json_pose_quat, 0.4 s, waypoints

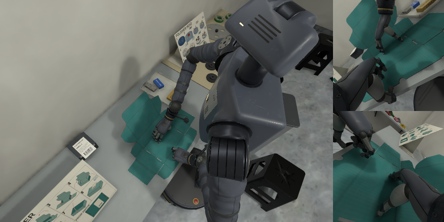R 279 -61 15, -2 7 -100, 44 90 5, 96, tips 15 -12 123, 21 102 125, 4 105 126, -13 107 122, -28 104 102. L 159 50 18, 12 -5 -99, -92 36 -13, 30, tips 16 -16 107, 16 -78 108, 6 -43 75, -10 -40 66, -21 -39 60. Base. Camera 219 409 1077, 7 -52 -85, -97 -23 6
{"right": {"position": [0.279, -0.061, 0.015], "rotation": [0.015, -0.227, -0.973, -0.031], "gripper": 0.096, "thumb": [0.015, -0.012, 0.123], "index": [0.021, 0.102, 0.125], "middle": [0.004, 0.105, 0.126], "ring": [-0.013, 0.107, 0.122], "little": [-0.028, 0.104, 0.102]}, "left": {"position": [0.159, 0.050, 0.018], "rotation": [0.036, -0.564, 0.824, -0.053], "gripper": 0.030, "thumb": [0.016, -0.016, 0.107], "index": [0.016, -0.078, 0.108], "middle": [0.006, -0.043, 0.075], "ring": [-0.010, -0.040, 0.066], "little": [-0.021, -0.039, 0.060]}, "base": [0.000, 0.000, 0.000]}

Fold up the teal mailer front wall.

{"right": {"position": [0.280, -0.064, -0.003], "rotation": [0.024, -0.229, -0.973, -0.010], "gripper": 0.094, "thumb": [0.016, -0.006, 0.125], "index": [0.022, 0.106, 0.124], "middle": [0.002, 0.116, 0.125]}, "left": {"position": [0.161, 0.052, -0.004], "rotation": [0.035, -0.564, 0.824, -0.052], "index": [0.015, -0.077, 0.107], "middle": [0.006, -0.044, 0.074]}}
